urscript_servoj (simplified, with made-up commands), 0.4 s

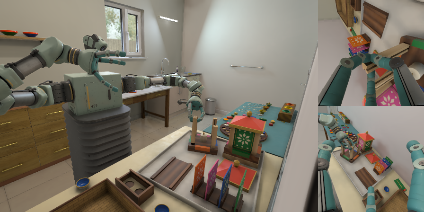R joints 97 44 -45 136 -122 76 -50, 403 -33 464, 54 80 -28, 77 -60 -23, 142, tips 0 -82 147, 71 41 147, -71 41 147. L joints 101 83 -104 104 147 -54 -12, 492 342 184, 44 -69 -58, -67 17 -72, 10, tips 0 5 145, 4 -3 146, -25 -14 146. Torso joints 326. Base. Camera 1003 -358 521, -71 63 -30, 66 75 1
right: servoj([1.6868, 0.7711, -0.7858, 2.3734, -2.1236, 1.3283, -0.8718])
right: rq_move(0)
right: set_thumb([0.000, -0.082, 0.147])
right: set_index([0.071, 0.041, 0.147])
right: set_middle([-0.071, 0.041, 0.147])
left: servoj([1.7701, 1.4463, -1.8187, 1.8192, 2.5612, -0.9415, -0.2148])
left: rq_move(236)
left: set_thumb([0.000, 0.005, 0.145])
left: set_index([0.004, -0.003, 0.146])
left: set_middle([-0.025, -0.014, 0.146])
set_torso([0.326])
set_base([0.000, 0.000, 0.0000])

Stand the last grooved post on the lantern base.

left: servoj([1.7703, 1.4449, -1.8179, 1.8285, 2.5513, -0.9341, -0.2056])
left: rq_move(217)
left: set_thumb([0.000, -0.018, 0.128])
left: set_index([-0.024, 0.014, 0.119])
left: set_middle([0.009, 0.005, 0.125])
set_base([0.000, 0.000, -0.0001])
